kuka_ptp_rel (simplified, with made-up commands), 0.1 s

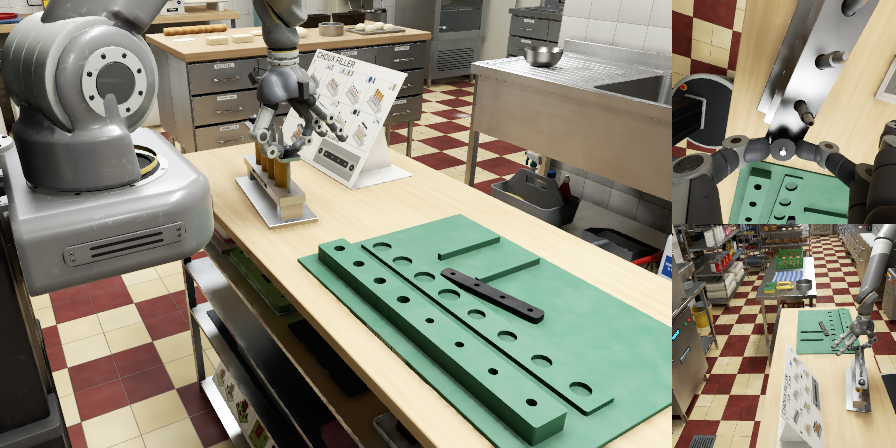R joints -20 38 28 106 -39 49 37, 464 359 997, 2 0 -100, 97 22 2, 25, tips 0 -27 157, 30 121 160, 0 22 160, -30 123 158. Torso joints 868. Base. Camera -19 -650 1375, 46 78 -44, 86 -51 0

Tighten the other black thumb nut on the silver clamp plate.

PTP_REL {A1 -0.65, A2 -0.10, A3 -0.83, A4 -0.13, A5 0.72, A6 -0.06, A7 3.07}
GRIP(7.4)
SET_thumb({thumb_x 0.0, thumb_y 3.6, thumb_z -1.8})
SET_index({index_x 0.0, index_y -3.5, index_z 2.9})
SET_middle({middle_x 0.0, middle_y -5.2, middle_z -3.3})
SET_ring({ring_x 0.0, ring_y -2.0, ring_z 1.2})
